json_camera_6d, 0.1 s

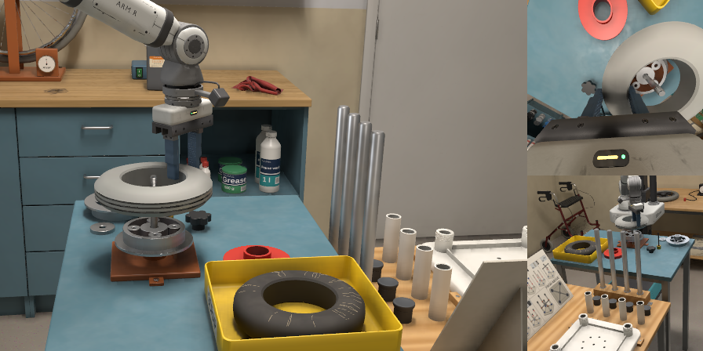R -144 -12 1274, -3 95 31, -57 24 -79, 46. Base. Camera 534, 4 -95 -30
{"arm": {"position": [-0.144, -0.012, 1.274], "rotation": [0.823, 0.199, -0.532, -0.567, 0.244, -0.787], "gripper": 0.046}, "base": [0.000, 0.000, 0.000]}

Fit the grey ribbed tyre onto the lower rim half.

{"arm": {"position": [-0.145, 0.009, 1.280], "rotation": [0.823, 0.199, -0.532, -0.567, 0.232, -0.790], "gripper": 0.032}, "base": [0.000, 0.000, 0.000]}
